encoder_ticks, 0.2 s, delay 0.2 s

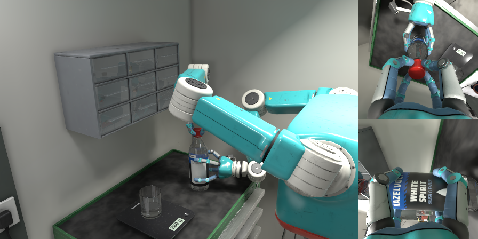R joints 87 16 -119 112 -16 -101 -5, 464 2 98, 95 31 1, -21 66 -72, 95, tips 0 -49 125, 46 0 123, 0 59 126, -56 0 126. L joints 108 26 -81 73 -70 91 -129, 466 8 239, 0 1 -100, -95 30 1, 29, tips 0 18 121, 21 0 122, 0 -25 123, -21 0 122. Torso joints 557. Camera -39 855 639, 54 -77 -34, -83 -56 -2
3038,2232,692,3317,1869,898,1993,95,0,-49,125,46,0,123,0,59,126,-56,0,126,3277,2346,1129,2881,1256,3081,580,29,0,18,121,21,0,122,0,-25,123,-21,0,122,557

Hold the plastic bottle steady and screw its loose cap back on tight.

3047,2239,675,3323,1850,923,1998,111,0,-64,125,61,0,123,0,66,126,-68,0,126,3273,2344,1132,2880,1253,3079,550,45,0,30,122,30,0,123,0,-33,123,-31,0,123,557
